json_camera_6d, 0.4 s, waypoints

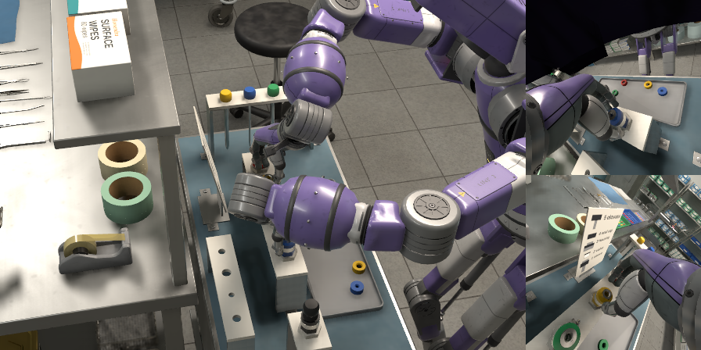R 13 -9 1628, -1 73 68, -52 -58 62, 40, tips 15 19 124, 24 74 125, 6 74 126, -10 41 65. L 46 124 1520, -1 73 68, -51 58 -63, 39, tips 14 -20 125, 24 -74 125, 7 -74 125, -10 -40 66. Base. Camera 1268, 1 -74 -68
{"right": {"position": [0.013, -0.009, 1.628], "rotation": [-0.854, 0.350, -0.385, -0.521, -0.584, 0.623], "gripper": 0.040, "thumb": [0.015, 0.019, 0.124], "index": [0.024, 0.074, 0.125], "middle": [0.006, 0.074, 0.126], "ring": [-0.010, 0.041, 0.065]}, "left": {"position": [0.046, 0.124, 1.520], "rotation": [0.862, 0.348, -0.368, -0.507, 0.585, -0.634], "gripper": 0.039, "thumb": [0.014, -0.020, 0.125], "index": [0.024, -0.074, 0.125], "middle": [0.007, -0.074, 0.125], "ring": [-0.010, -0.040, 0.066]}, "base": [0.000, 0.000, 0.000]}

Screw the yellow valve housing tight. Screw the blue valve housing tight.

{"right": {"position": [0.034, -0.092, 1.660], "rotation": [-0.447, 0.608, -0.656, -0.894, -0.311, 0.322], "gripper": 0.040, "thumb": [0.015, 0.019, 0.124], "index": [0.024, 0.074, 0.125], "middle": [0.006, 0.074, 0.126], "ring": [-0.009, 0.041, 0.066]}, "left": {"position": [0.047, 0.124, 1.520], "rotation": [0.860, 0.349, -0.373, -0.511, 0.582, -0.633], "gripper": 0.040, "thumb": [0.014, -0.019, 0.125], "index": [0.024, -0.074, 0.125], "middle": [0.007, -0.074, 0.125], "ring": [-0.010, -0.040, 0.066]}, "base": [0.000, 0.000, 0.000]}
